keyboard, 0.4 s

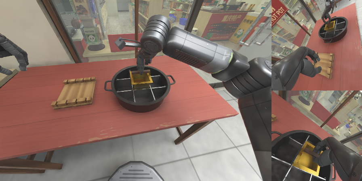R 26 277 391, -1 100 1, -10 -1 99, 9, tips 15 32 125, 24 56 126, 6 57 125, -10 43 56, -22 42 51. L -378 161 240, 0 100 0, -65 0 -76, 18, tips 15 -30 124, 23 -63 125, 6 -63 125, -10 -40 66, -22 -40 59. Base. Camera 436, 0 74 67, 100 0 0

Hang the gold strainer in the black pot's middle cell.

R> f32 x9 thumb 1 1 0
